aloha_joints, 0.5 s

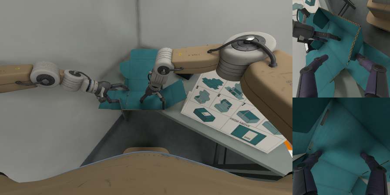R joints 93 -2 -111 75 -60 -3 45, 447 -21 18, 20 14 -97, -56 83 0, 103, tips 0 -60 146, 0 59 146. L joints 88 51 -107 110 -28 5 85, 412 131 85, 20 -69 -69, -39 59 -70, 71, tips 0 45 146, 0 -42 147. Torso joints 519. Base. Head 0 55. Camera 90 1 527, 57 0 -82, 0 -100 0
[1.538, 0.887, -1.871, 1.924, -0.491, 0.088, 1.489, 0.56, 0.000, 0.045, 0.146, 0.000, -0.042, 0.147, 1.615, -0.044, -1.938, 1.309, -1.040, -0.056, 0.784, 0.82, 0.000, -0.060, 0.146, 0.000, 0.059, 0.146, 0.519, 0.000, 0.000, 0.000, -0.001, 0.961]

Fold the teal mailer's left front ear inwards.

[1.555, 0.789, -1.864, 1.879, -0.530, 0.093, 1.551, 0.44, 0.000, 0.038, 0.146, 0.000, -0.032, 0.146, 1.598, -0.053, -1.950, 1.293, -1.030, -0.062, 0.777, 0.85, 0.000, -0.061, 0.146, 0.000, 0.063, 0.147, 0.518, 0.000, 0.000, 0.000, -0.001, 0.961]
